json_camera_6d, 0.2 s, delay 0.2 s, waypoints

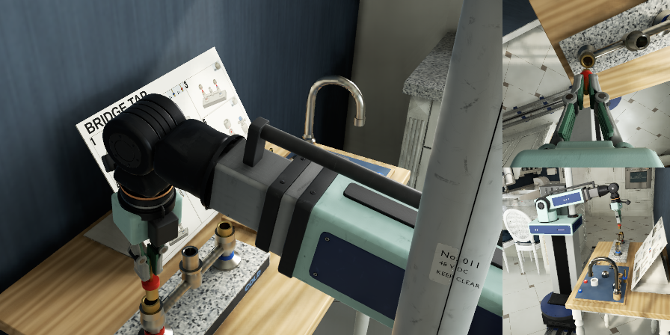R -141 133 755, -11 75 66, 77 -35 53, 7. Camera 724, 0 -83 -55
{"arm": {"position": [-0.141, 0.133, 0.755], "rotation": [-0.624, -0.566, 0.539, 0.774, -0.348, 0.529], "gripper": 0.007}}

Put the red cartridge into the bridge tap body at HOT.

{"arm": {"position": [-0.142, 0.134, 0.755], "rotation": [-0.621, -0.569, 0.539, 0.775, -0.345, 0.530], "gripper": 0.000}}
